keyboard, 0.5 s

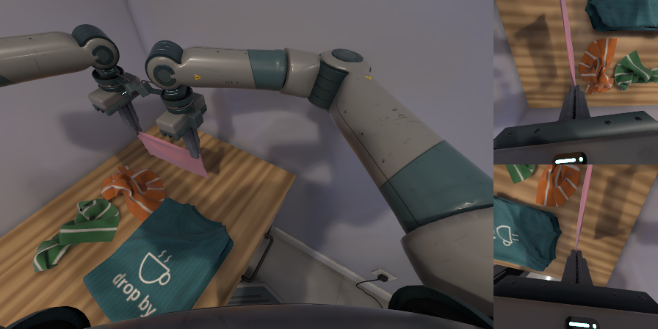R -152 439 385, 0 100 1, 42 -1 91, 3. L -366 437 484, -13 99 6, -41 0 -91, 3. Base. Head -3 52. Camera 1480, 0 79 61, 100 0 0

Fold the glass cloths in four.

R> d1 z3 L> z3 B -35 18 5.4
